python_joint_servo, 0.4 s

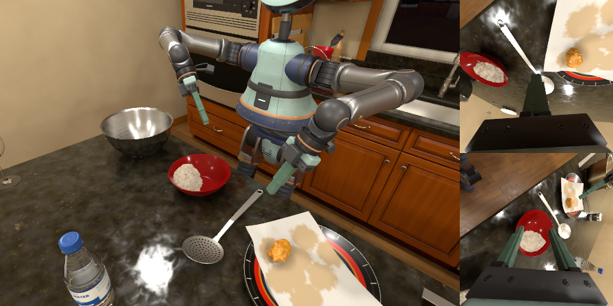R joints 107 35 -100 98 -61 51 -86, 471 2 193, 11 64 -76, 58 58 57, 54. L joints 114 58 -117 80 117 -64 -1, 554 326 144, 30 -32 -90, 32 92 -22, 0. Torso joints 388. Camera 1008 558 576, -64 -53 -55, -66 75 4
right.servo_j([1.864, 0.607, -1.739, 1.705, -1.062, 0.883, -1.505])
right.gripper.move(0.054)
left.servo_j([1.997, 1.012, -2.046, 1.401, 2.040, -1.109, -0.025])
left.gripper.move(0.000)
torso.move(0.388)

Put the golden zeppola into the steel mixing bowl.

right.servo_j([1.864, 0.606, -1.739, 1.703, -1.061, 0.884, -1.505])
left.servo_j([1.975, 0.963, -2.090, 1.331, 1.959, -1.097, 0.099])
left.gripper.move(0.043)
